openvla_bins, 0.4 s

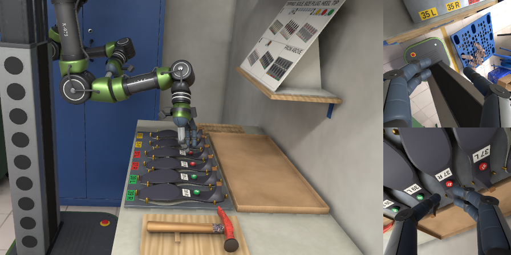R -9 60 1097, 18 91 38, 29 -42 86, 22, tips 0 -20 145, 12 19 147, -12 19 146. L -326 -132 1363, -7 99 -10, -32 -11 -94, 58, tips 0 39 146, 12 -37 147, -12 -37 147. Base. Camera 1321, 9 -94 -33

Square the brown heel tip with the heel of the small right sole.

150 105 198 132 118 113 44 128 128 128 128 128 128 128 128 128 128 128 128 128 128 128 118 128 128 128 128 128 128 128 128 128 128 128 128
